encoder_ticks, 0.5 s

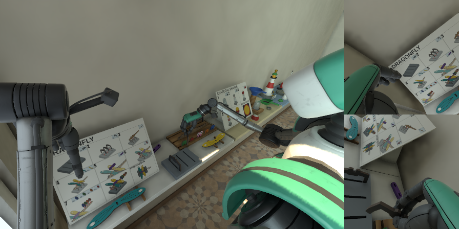R joints 38 29 -26 89 66 -73 -34, 549 -124 943, 5 12 -99, 52 85 13, 1, tips 15 38 124, 24 55 125, 6 55 125, -10 42 56, -22 41 51. L joints 24 70 21 113 74 -101 15, 410 427 1204, 0 0 -100, -100 0 0, 96, tips 15 12 123, 21 -106 124, 4 -106 125, -13 -107 122, -28 -104 102. Torso joints 312. Base. Camera 54 424 1498, 65 -56 -51, -63 -77 4
2483,2377,1756,3065,2793,1217,1659,1,15,38,124,24,55,125,6,55,125,-10,42,56,-22,41,51,2325,2850,2291,3335,2894,897,2223,96,15,12,123,21,-106,124,4,-106,125,-13,-107,122,-28,-104,102,312,0,0,2048

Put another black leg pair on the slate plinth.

2523,2314,1682,3016,2873,1123,1514,0,16,51,120,23,49,123,5,49,122,-10,42,57,-22,41,51,2325,2850,2291,3335,2894,897,2223,96,15,12,123,21,-106,124,4,-106,125,-13,-107,122,-28,-104,102,312,0,0,2048
